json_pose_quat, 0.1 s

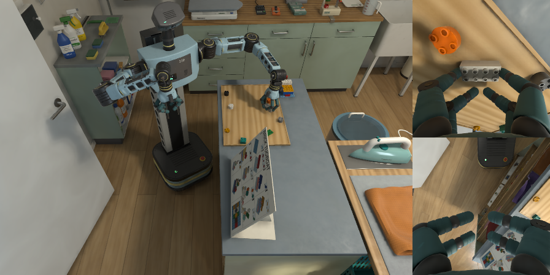R 415 -178 1145, 0 0 -100, 0 100 0, 19, tips 19 -18 109, 19 17 109, -19 17 109, -19 -17 109. L 441 437 893, 2 -21 -98, 99 12 0, 57, tips 19 35 131, 19 -38 131, -19 -12 126, -19 11 126. Base. Camera 1356 -494 2037, -59 32 -75, 50 86 -3
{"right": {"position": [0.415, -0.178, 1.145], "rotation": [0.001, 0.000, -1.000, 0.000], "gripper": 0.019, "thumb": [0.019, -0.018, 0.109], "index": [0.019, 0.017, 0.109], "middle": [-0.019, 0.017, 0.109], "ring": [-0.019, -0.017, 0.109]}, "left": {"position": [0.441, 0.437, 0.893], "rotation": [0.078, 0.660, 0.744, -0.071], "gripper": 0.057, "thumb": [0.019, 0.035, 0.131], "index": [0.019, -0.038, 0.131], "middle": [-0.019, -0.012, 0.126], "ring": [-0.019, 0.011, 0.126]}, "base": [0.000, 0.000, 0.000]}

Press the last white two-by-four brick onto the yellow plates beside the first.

{"right": {"position": [0.414, -0.178, 1.146], "rotation": [0.001, 0.000, -1.000, -0.001], "ring": [-0.019, -0.018, 0.109]}, "left": {"position": [0.440, 0.437, 0.899], "gripper": 0.042, "thumb": [0.019, 0.004, 0.122], "index": [0.019, 0.008, 0.115], "middle": [-0.019, 0.006, 0.117], "ring": [-0.019, -0.007, 0.117]}}
